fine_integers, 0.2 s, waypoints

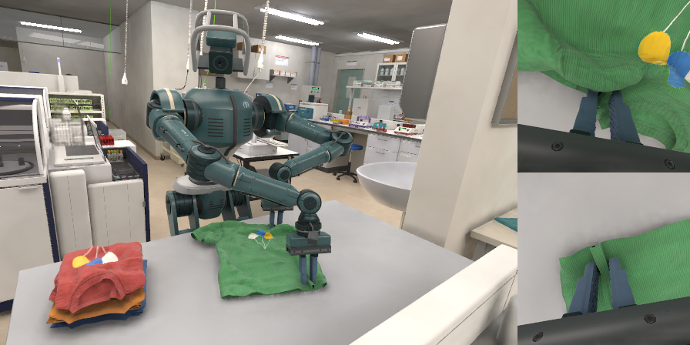R 591 -2 816, 24 -7 -97, -39 -92 -2, 15. L 302 103 814, 1 0 -100, -39 -92 0, 15. Base. Camera 1055 -506 1292, -79 55 -27, 55 83 6
59091,-201,81628,30300,-6165,3848,1493,30192,10344,81439,-30763,6328,-177,1493,0,0,0

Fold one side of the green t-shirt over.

59107,-204,81131,30303,-6158,3659,992,30202,10476,81138,-30714,6318,-65,993,-2,15,-3
